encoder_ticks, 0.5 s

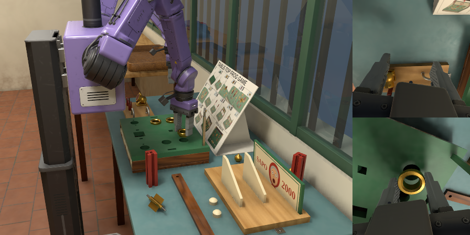R joints 150 -15 27 128 0 -21 9, 342 -82 110, 0 0 -100, 52 -85 0, 45. L joints 163 35 -10 123 -35 -49 18, 402 369 172, 0 0 -100, -20 -98 0, 70. Torso joints 785. Base. Camera 30 -1231 653, 22 90 -38, 97 -24 0
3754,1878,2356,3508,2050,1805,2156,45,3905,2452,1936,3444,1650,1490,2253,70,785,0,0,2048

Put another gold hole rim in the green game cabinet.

3733,1867,2350,3501,2046,1822,2151,35,3905,2452,1936,3444,1650,1490,2253,70,785,0,0,2048
